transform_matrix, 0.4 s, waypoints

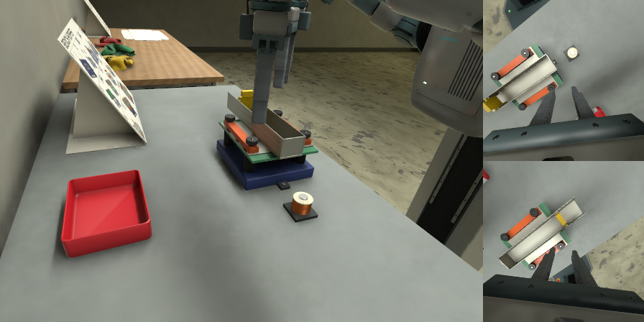R 501 -122 989, 0 0 -100, -52 -85 0, 42. L 608 89 988, 0 1 -100, 21 98 1, 42. Base. Camera 736 568 1175, -18 -84 -51, -98 17 7
right matrix: 0.851 -0.525 -0.005 0.501 -0.525 -0.851 0.002 -0.122 -0.005 0.001 -1.000 0.989; gripper: 0.042
left matrix: -0.978 0.210 0.001 0.608 0.210 0.978 0.006 0.089 0.001 0.006 -1.000 0.988; gripper: 0.042
base: 0.000 0.000 0.000

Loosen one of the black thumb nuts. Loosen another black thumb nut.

right matrix: 0.361 -0.932 -0.004 0.504 -0.932 -0.361 0.003 -0.110 -0.004 0.003 -1.000 0.984
left matrix: -0.753 0.658 -0.001 0.607 0.658 0.753 -0.004 0.048 -0.002 -0.004 -1.000 0.985
